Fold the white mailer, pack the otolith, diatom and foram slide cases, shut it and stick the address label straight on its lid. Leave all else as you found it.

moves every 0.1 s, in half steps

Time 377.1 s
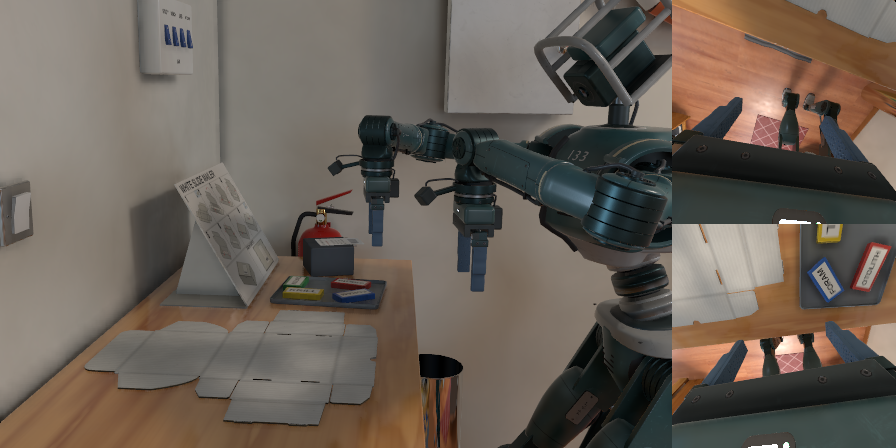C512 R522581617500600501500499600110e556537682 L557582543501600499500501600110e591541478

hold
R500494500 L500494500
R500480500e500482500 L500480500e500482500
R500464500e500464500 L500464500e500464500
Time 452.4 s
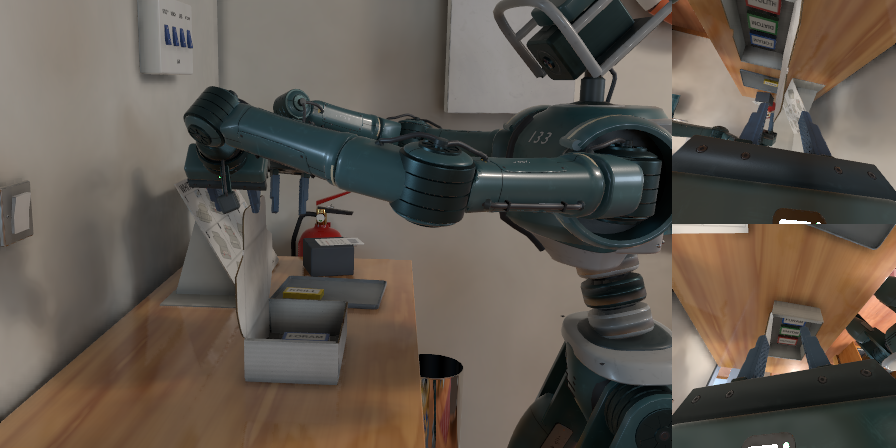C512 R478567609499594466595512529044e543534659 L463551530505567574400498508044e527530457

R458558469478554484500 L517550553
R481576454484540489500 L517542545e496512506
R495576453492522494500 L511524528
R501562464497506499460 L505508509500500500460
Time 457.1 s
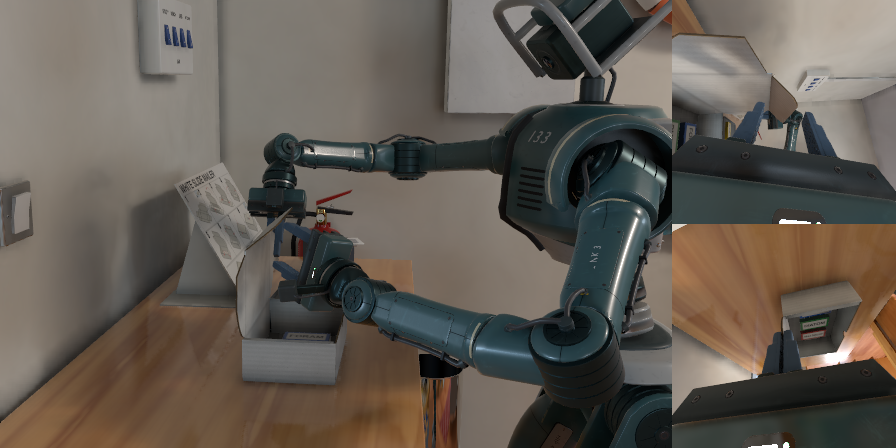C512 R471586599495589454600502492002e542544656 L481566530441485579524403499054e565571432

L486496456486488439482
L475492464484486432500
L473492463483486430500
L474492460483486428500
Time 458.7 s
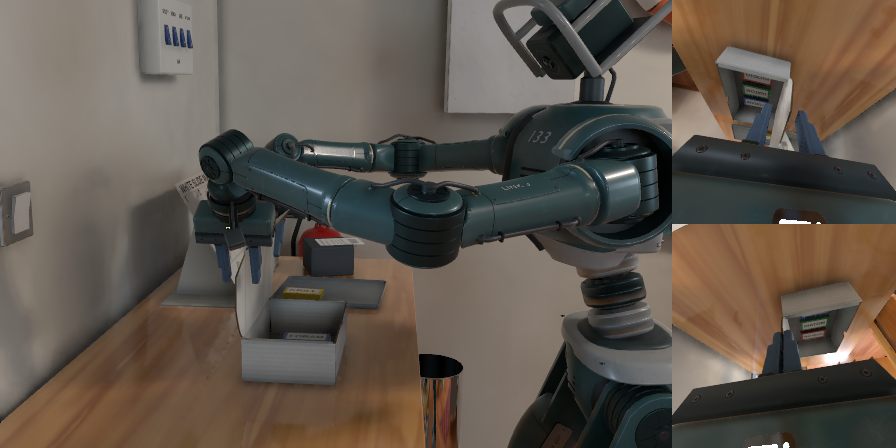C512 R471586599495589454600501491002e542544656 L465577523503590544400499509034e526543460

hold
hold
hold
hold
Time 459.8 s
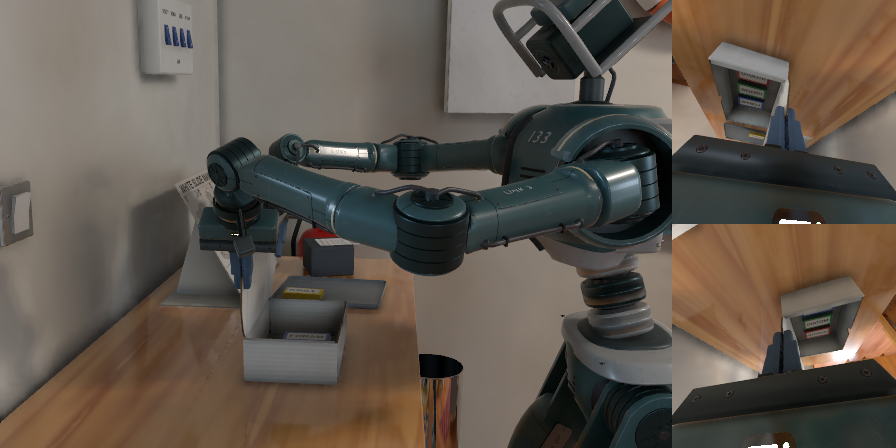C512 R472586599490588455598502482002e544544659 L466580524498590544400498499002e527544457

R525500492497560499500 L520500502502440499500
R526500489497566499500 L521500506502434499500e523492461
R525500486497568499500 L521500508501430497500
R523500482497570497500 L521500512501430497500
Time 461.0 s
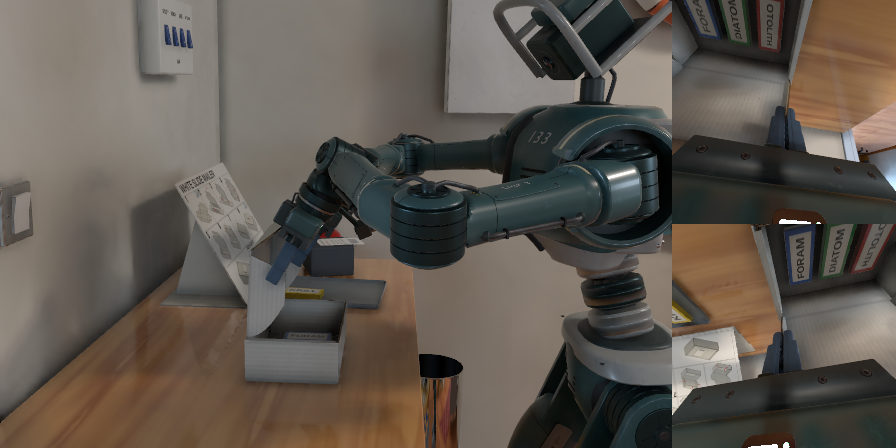C512 R483587586447585504493501400002e539543654 L476580533450586504490499401002e526542459

R520522491500518534500 L530520501507482534500
R524530496501508542500 L535528497506492542500
R523532499502504544500 L532532496506498544500
R517526501502502533500e504518501 L524526496505500534500
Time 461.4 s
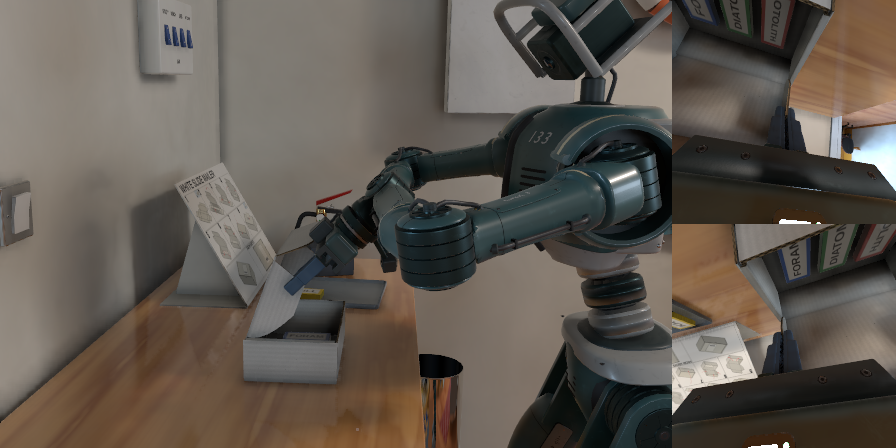C512 R487591585427567509485498401002e541551653 L482584533429570503498502400002e529549456

R511518494501500521500e487474494 L514520498502500520500
R506514494501500515500e469424476 L510516497502498514500e502504499
R506514494500500513500e455392454 L512514504502500514500e486462509
R506514500500500513500e459384438 L511514503502500512512e471410522
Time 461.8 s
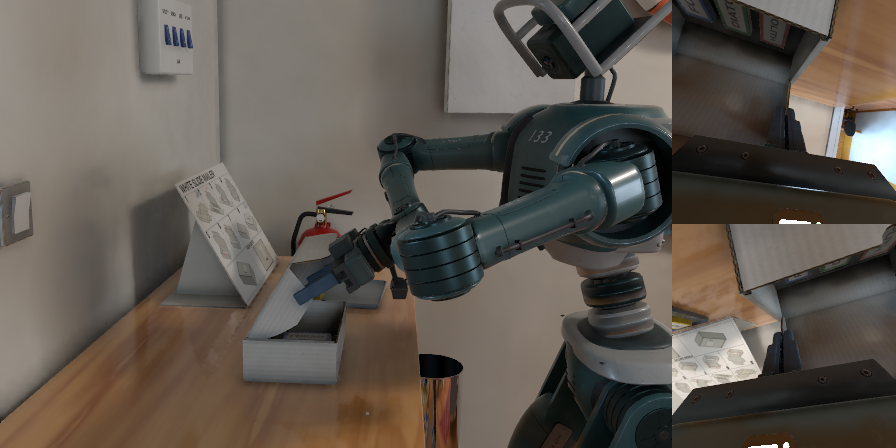C512 R490595584415551511485496401002e535538648 L486588533416554504498503400002e529549456

R504508505500500506500e476420453 L506510498e479416520
L500504494500502500500e495458504
R499502503499500498500 L502500493e503486495
L507494496
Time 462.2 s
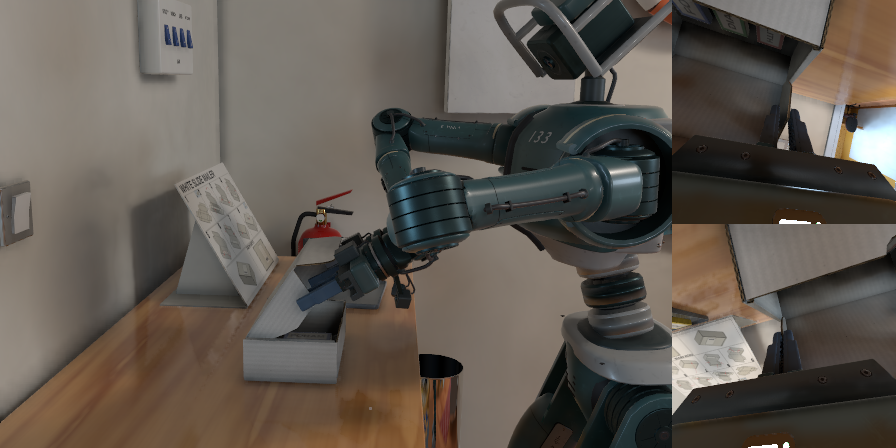C512 R490595585413548511486496401002e532528642 L487589532414551505497504400014e527538458

L520486498
L535480497
L539476491
L535478484497498497500
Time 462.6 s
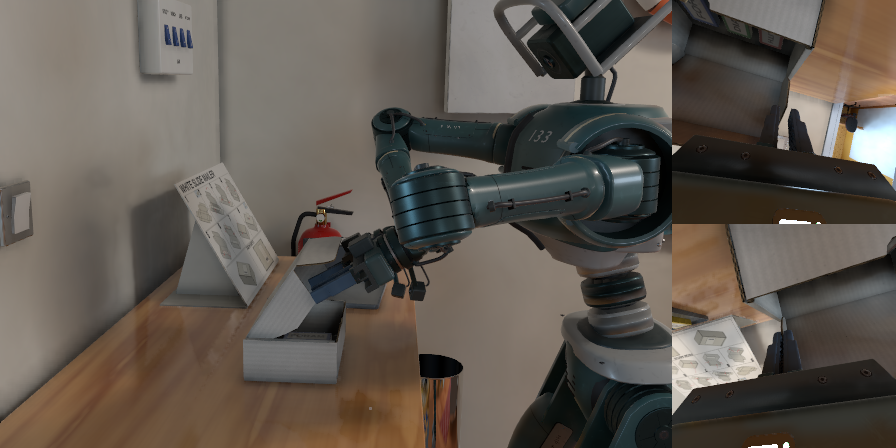C512 R490595585413548510486496401002e532528642 L493585531415552505497504400014e527537456

L520488458483500474500
L507492432468504447540e534438451
Re500502500 L499476446473532450540e562436419
L493456477490568470540e589452399
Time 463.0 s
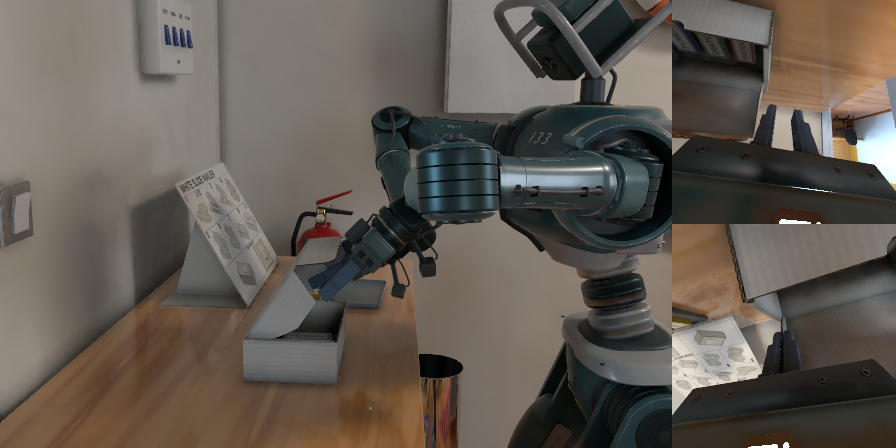C512 R490595585413548511486496401002e532527641 L496581520432573501487489401027e535527446

L486442496494578487540e582458423
L483436506485570494540
L482442516477564489540
L481450525472562478500
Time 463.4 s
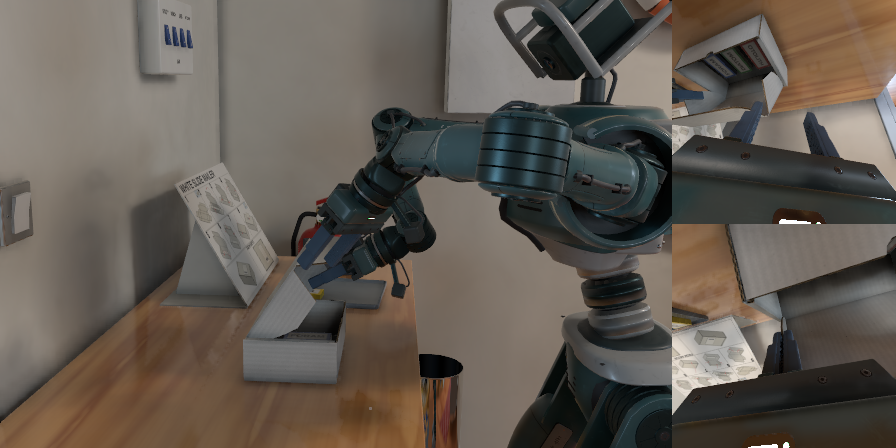C512 R490595585413548511486496401002e532528641 L493570520445580525443486419059e546518436

L484466541469562470500
L487484557466562467500
L487498563466562467500
L487502563467562469500
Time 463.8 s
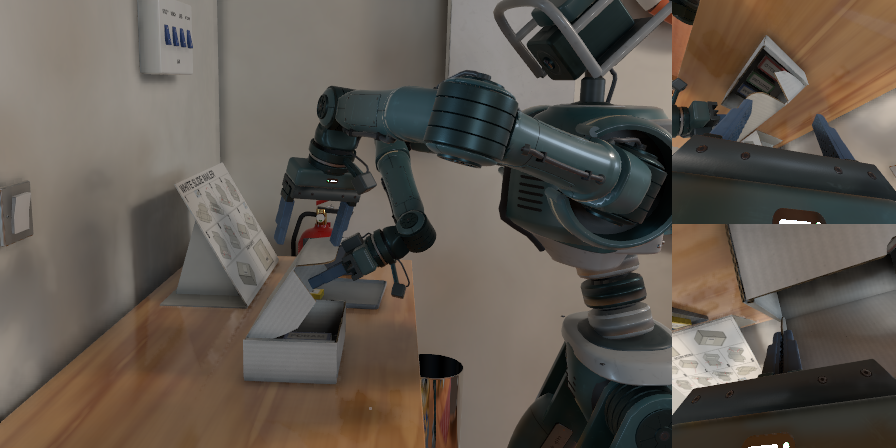C512 R490595585413548511486496401002e532528641 L489564531480596521408490462085e534511452

L490508560469562468500
L492512559469562468500
L492522559475546476500
L493528561485528486497
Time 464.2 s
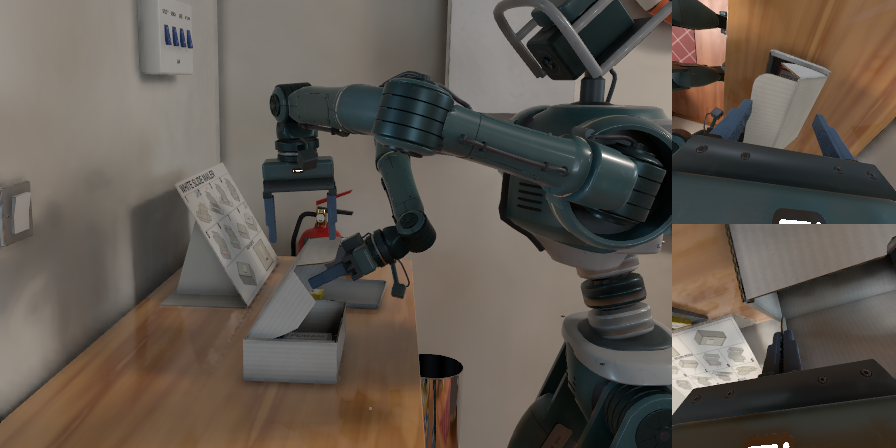C512 R490595585413548511486496401002e532528641 L487567544508600503400508504085e522512479

L495538544492512490497
L500548519496504487488
L503548501500500487500
L506538498501500489490
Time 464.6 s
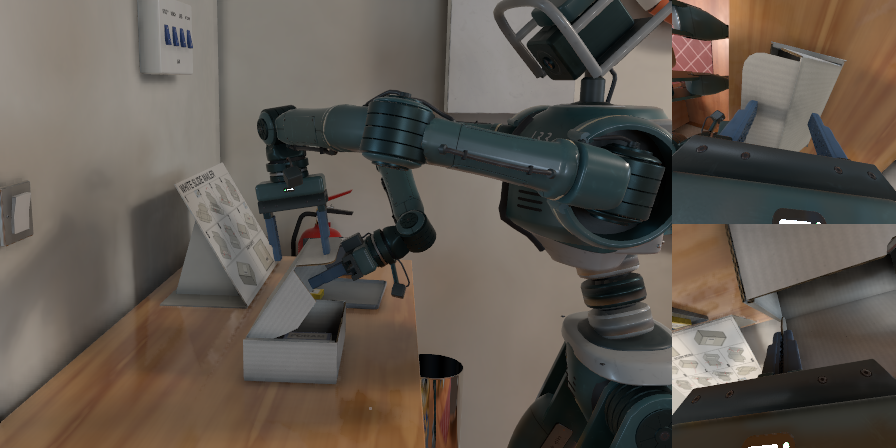C512 R490595585413548511486496401002e532528641 L488576550518598498402518509072e520518488

L504530499500500494500
R500502500 L500528500499500498491
L496524501501500510500e499500492
L492518501501498523490e505484477
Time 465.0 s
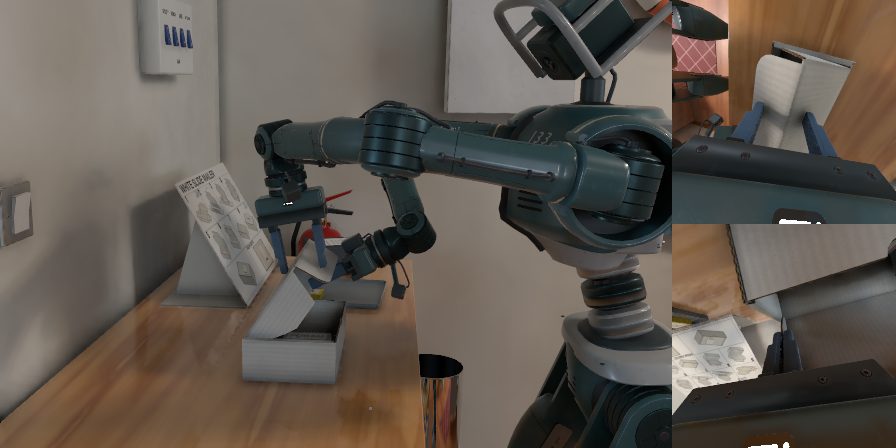C512 R490595585413548511486497401002e532528641 L488581550518598498402518509055e519521488

L492514501504498530500
L494514500504500530492
L494510500503500522500
L497508499
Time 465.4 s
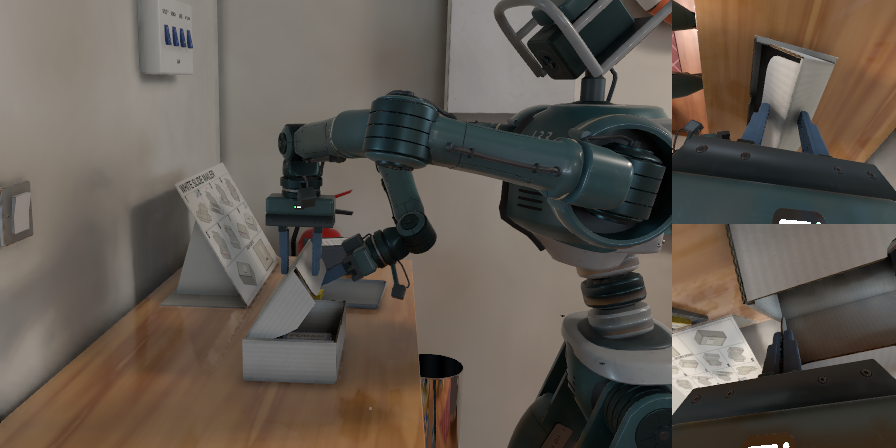C512 R490596585413548511486497401002e532528641 L486582550498600500400498509041e520517483

hold
hold
R501500502499500498512
hold
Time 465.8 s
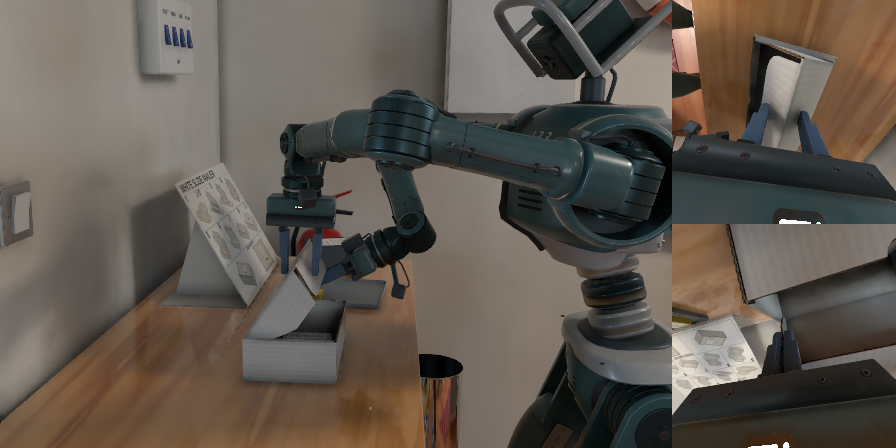C512 R490595585413548511486497401007e532528641 L486582550498600501400498509041e520517483

R504498505
R511494503
R527486499
R543476496
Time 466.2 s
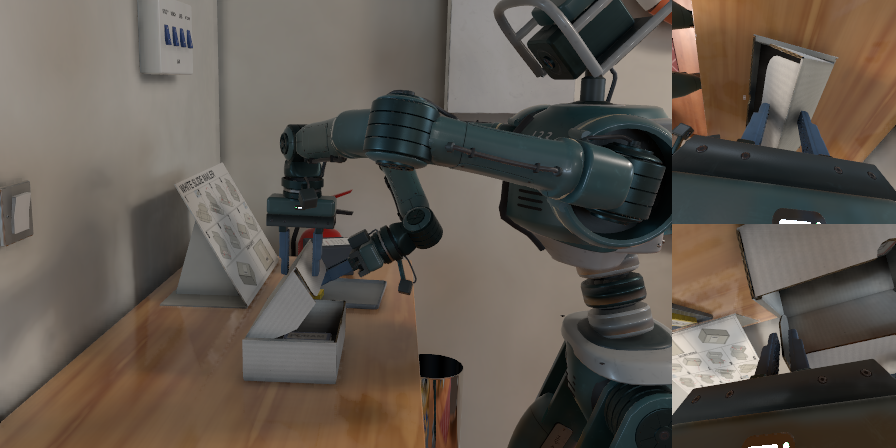C512 R494593585413549511486496401014e532527642 L486582550498600501400498509041e520517483

R549472501
R544474513499500498500e509482516
R531482551500500481500e543462560
R518488587502496461500e590442614
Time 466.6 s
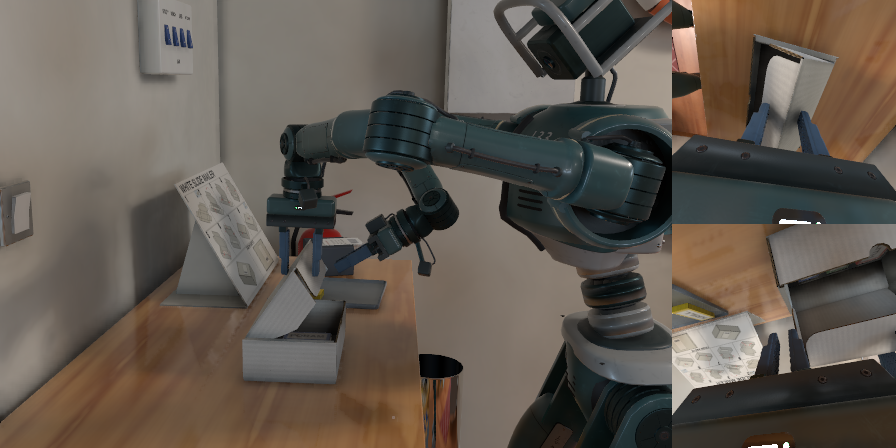C512 R503588592418557510486498401014e536523648 L486582550498600501400498509041e520517483

R505484597508482453500e626436627 L502510499498500507500
R494478590513468456500e636442607 L506514498499500511500
R490474585515460463500 L510518497501500516500
R488472586517456474500 L511522496503500522500
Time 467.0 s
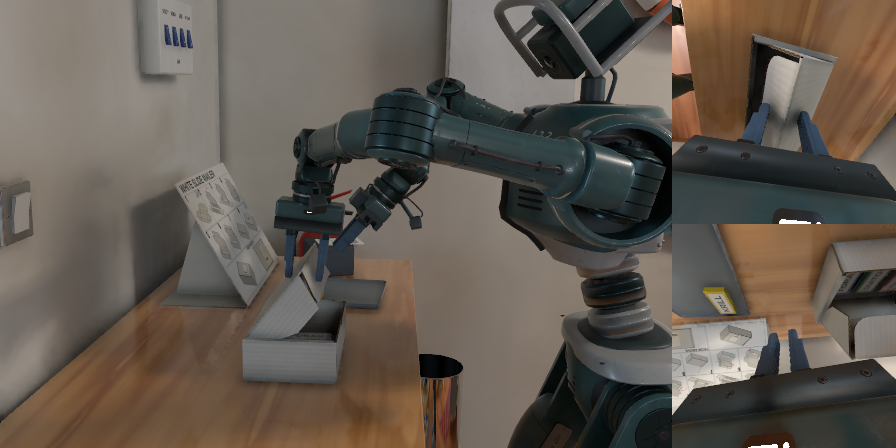C512 R502583612437578500510508401014e564511672 L488584550489599501401489509041e521516481

R492476591520454483520 L514524498502500525500
R500486595523452493500 L516526497502498527500
R510496600525450500500e614594547 L516528497503500528500
R515502604528450508500e620620538 L516528497503500528500
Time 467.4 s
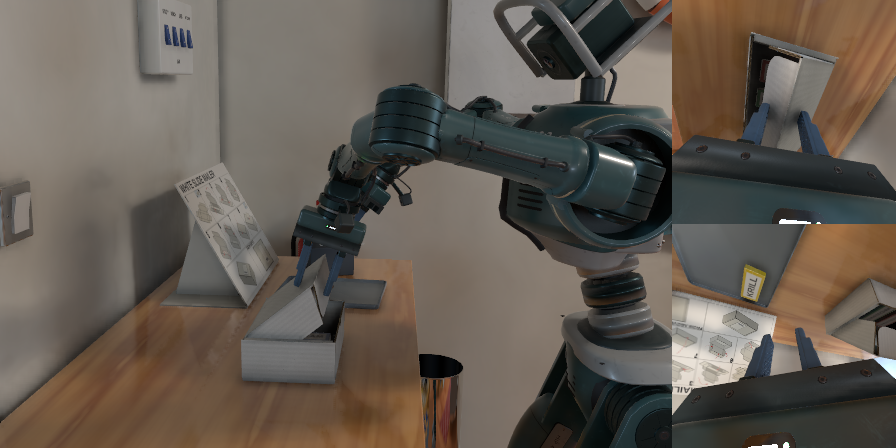C512 R503581632442581491544522413034e588522683 L492589550469595503405469509041e522515478

R518506612532450515500e619612516 L514530498501500529500
R518504614533450518500e614586500 L512530498503500528500
R523504615535450522500e606554488 L512530498503500528500
R529508613537452524500e597528483 L510526497502500525500
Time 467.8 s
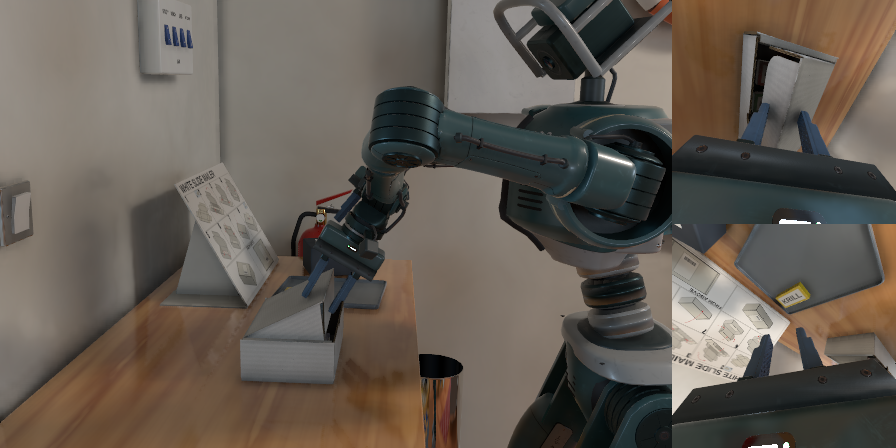C512 R507582657435575487566548442034e613541684 L494595549449586504414449508041e522515478

R531508606537454524500e582524479 L508522498501500521500
R531506599535456524500e564532477 L504520499502500518500
R532508597535458524500e553536476 L504518499501500516500
R532508599534458527500e541536478 L502514499501500510510
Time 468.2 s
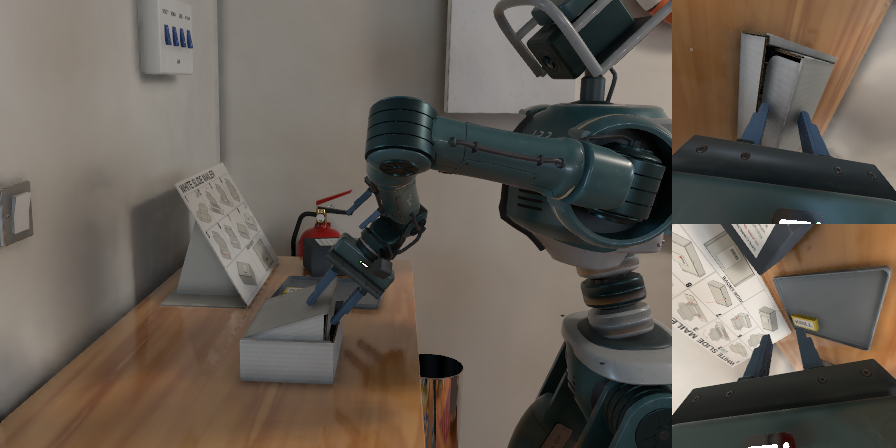C512 R514584678427566483568570478034e628547680 L495599549438578505422438507041e520518481

R534508598534460527500e527548479 L506508498499500484500
R534508598532460527500e510558480 L508502498496500455516
R535508600526468521500e492544490 L512500498493500439500
R537512606516480511500e480518502 L513496502494500437504
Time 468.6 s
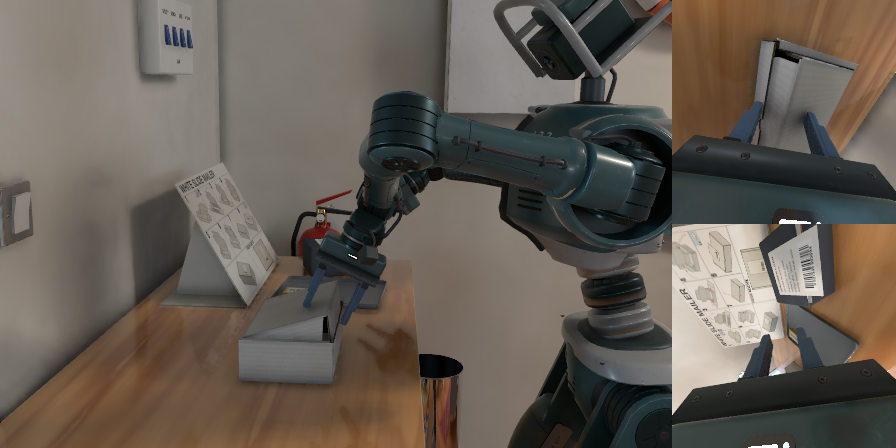C512 R521585697421557475557582507034e630558676 L497599549460592503409460508059e521517479

R536520604508492506500e473506509 L515504501496500438500
R529530594e468500513 L513512502496500444500
R515542565e471500509 L511516501497500453500
R501548529e478506505 L508518499498502461500
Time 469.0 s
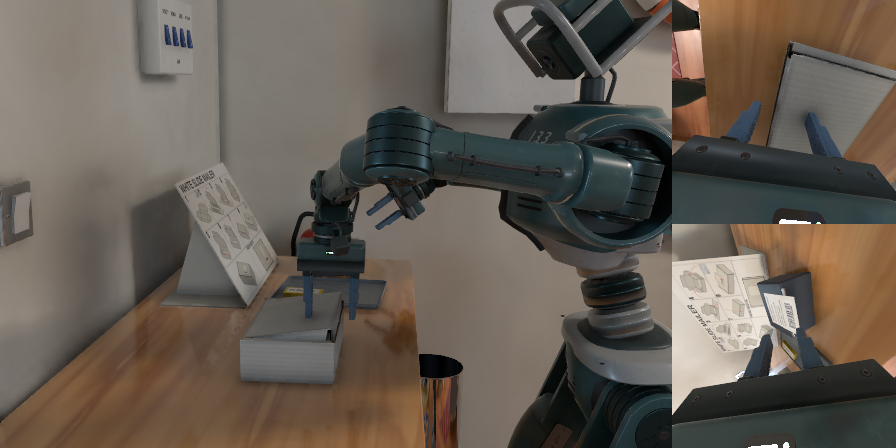C512 R527591716421555474554583512034e624558678 L499601549499600500400499508063e520522480

R493538504 L504518501498502473500
R496520499 L502516499499500484500
L500510500499500492500
hold
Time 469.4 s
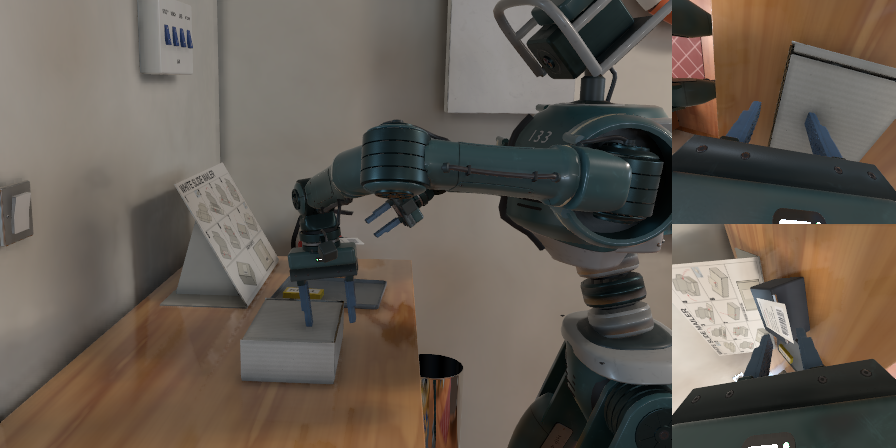C512 R526596716421555474554583512034e623559678 L500603549514599499401514509063e519526482

L497480497
L489442491499500504460
L462426468501500510460
L430440441502500512460
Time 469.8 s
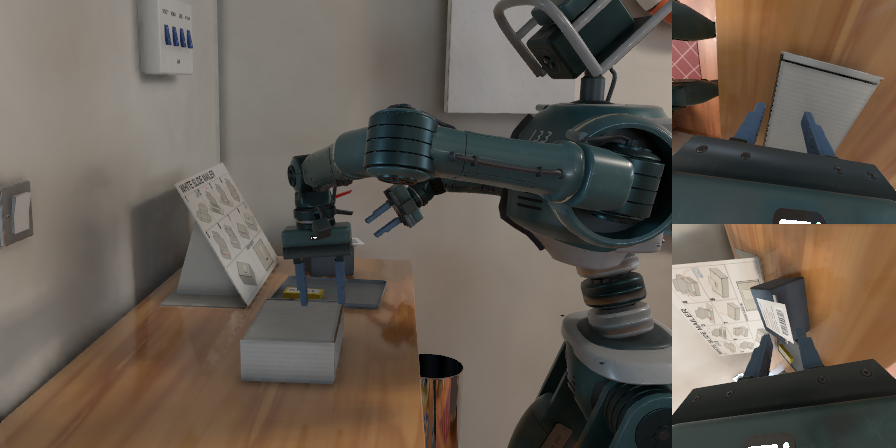C512 R526596716421556474554583512034e623559678 L494592544509600499401509509047e520521479

L407460423501500510460
L405470422499500511460
R500500500 L417474433499500511467
L434478446501500508500
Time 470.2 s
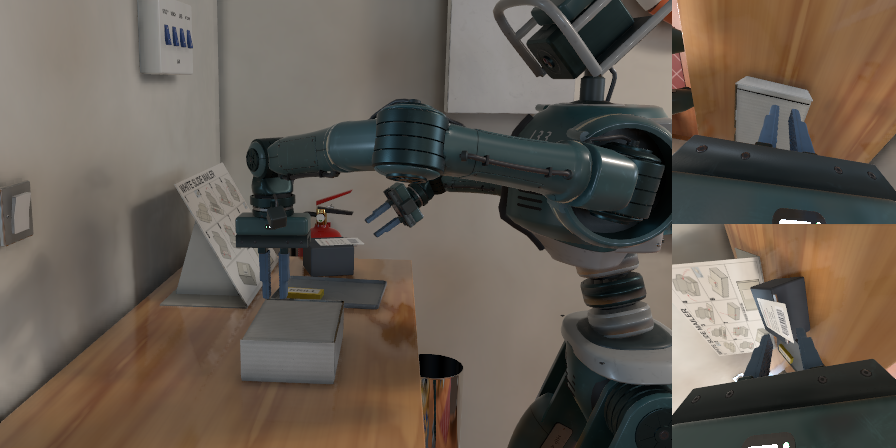C512 R526596716421556474555583512034e623559678 L476586529502600500400502509011e522519472

L458486463500500506500
L482494485
hold
hold
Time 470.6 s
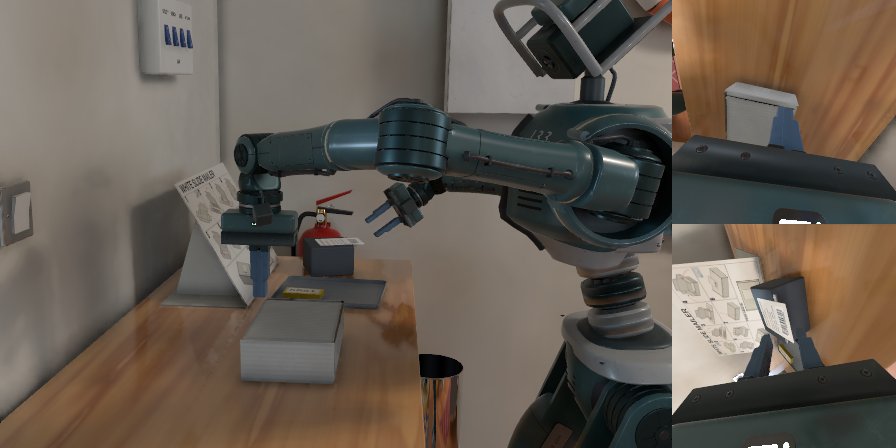C512 R526596716421556474555583512034e623559678 L472584525500600500400500509000e523519470

hold
hold
R479518494
R458534488500498500500
R456536487e470510504
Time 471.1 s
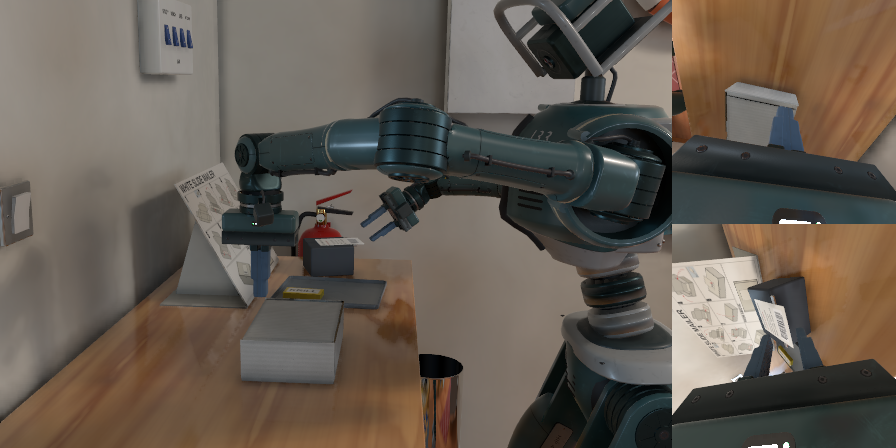C512 R522600715421556474554583512034e620559679 L472584525500600500400500509000e523519471

R465528490e470536493
R481516494e482538489
R492504496500500500466e492518494
R499496498
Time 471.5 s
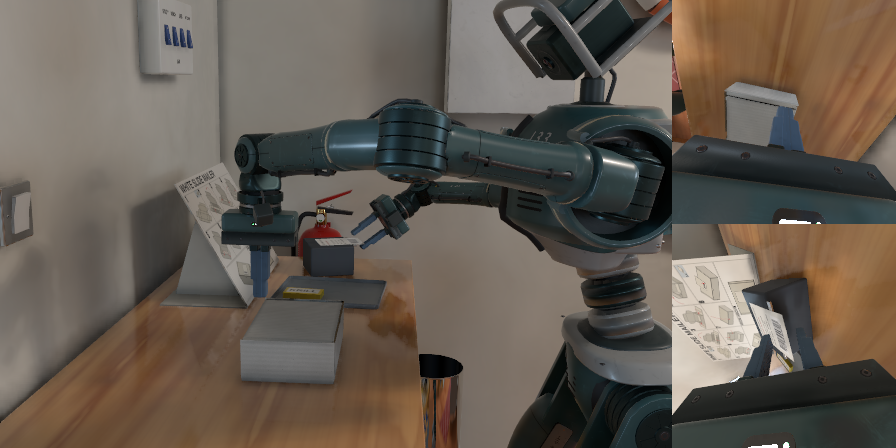C512 R517604713421556474554583512034e615565678 L472584525500600500400500509000e523519471

R498490501
R498490501
R497488499
R499490498
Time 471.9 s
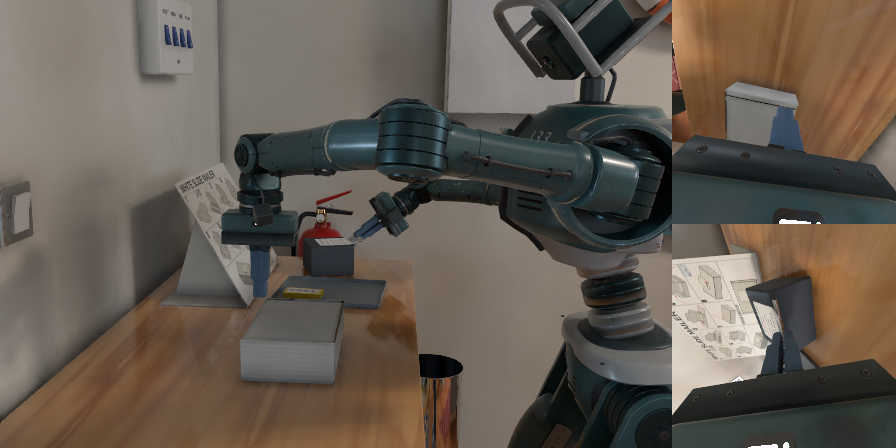C512 R516601713421555474554583512002e616564678 L472584525500600500400500509000e523519471

R502498499
R504504501
hold
hold
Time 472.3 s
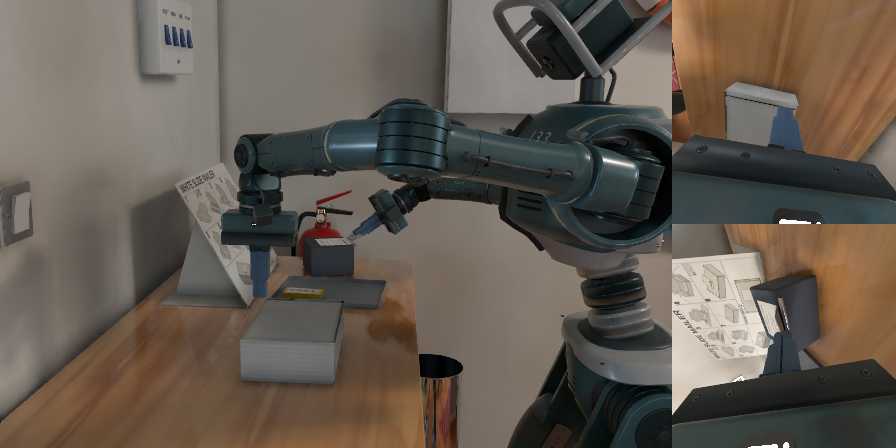C512 R516600713421555474554584512000e616564678 L472585525500600500400500509000e523519471

R504468501
R503432495
R499408471e520478504
R489412442
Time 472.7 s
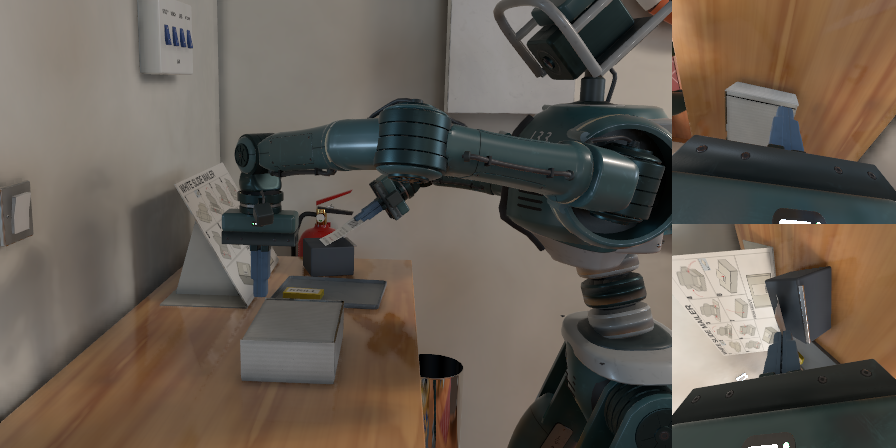C512 R516591712421555474554583512000e618560679 L472584526500600500400500509000e523519471

R481442411500504500500
R475476384500506500500e534504489
R473494372498506501500e528506489
R471496373498506501500e518494496
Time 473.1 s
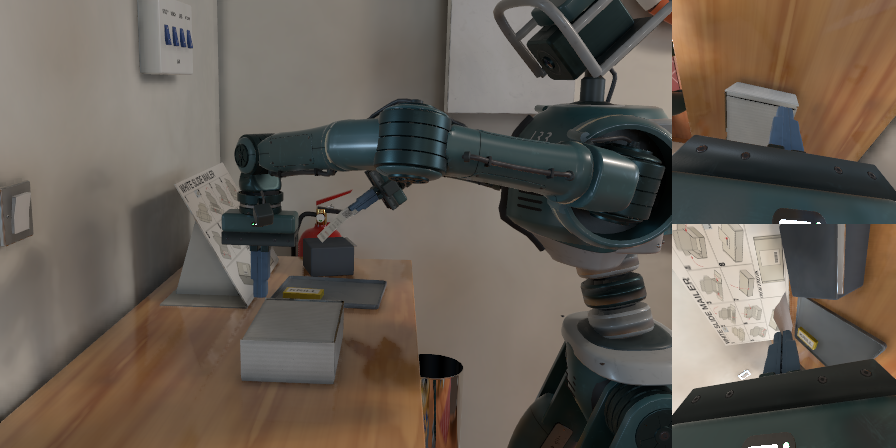C512 R511580688420556477555583510000e625560677 L472584525500600500400500509000e523519471

R471498373500508500500e508482504
R473498374499508498500e495456516
R475494372498508494500e470424529
R474494370496508489500e442418534
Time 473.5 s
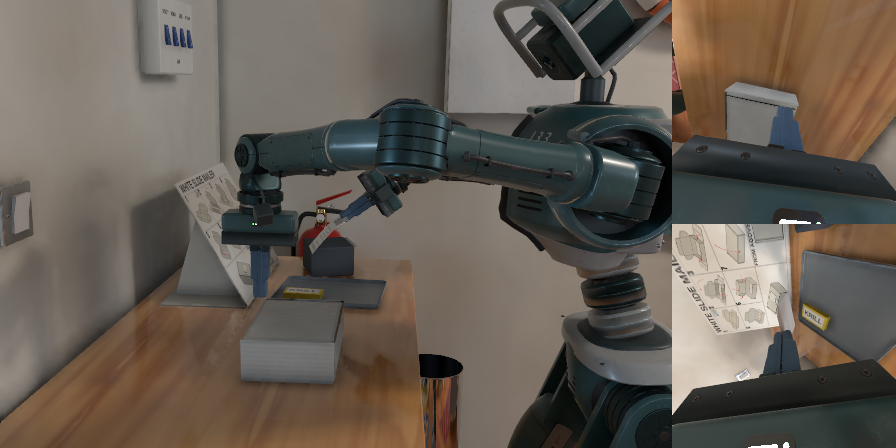C512 R506579662420558482557582507000e624550681 L472584525500600500400500509000e523519471

R476494369496508482500e409420532
R477494373498508480500
R481496372498508480500
R483494373498510482500
